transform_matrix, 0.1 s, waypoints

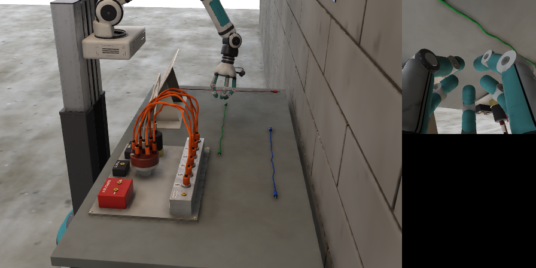R 540 40 126, -17 -30 -94, -27 -90 34, 30, tips 0 -23 146, 22 -7 146, 13 19 146, -13 18 146, -21 -7 147. Base. Camera 636 -1882 832, -9 90 -42, 100 10 0
matrix: 0.949 -0.267 -0.168 0.540 -0.308 -0.903 -0.299 0.040 -0.072 0.335 -0.939 0.126; gripper: 0.030; thumb: 0.000 -0.023 0.146; index: 0.022 -0.007 0.146; middle: 0.013 0.019 0.146; ring: -0.013 0.018 0.146; little: -0.021 -0.007 0.147
base: 0.000 0.000 0.000

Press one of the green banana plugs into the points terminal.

matrix: 0.977 -0.189 -0.100 0.548 -0.204 -0.963 -0.176 0.118 -0.063 0.192 -0.979 0.118; middle: 0.014 0.019 0.146; ring: -0.014 0.019 0.146; little: -0.022 -0.007 0.146
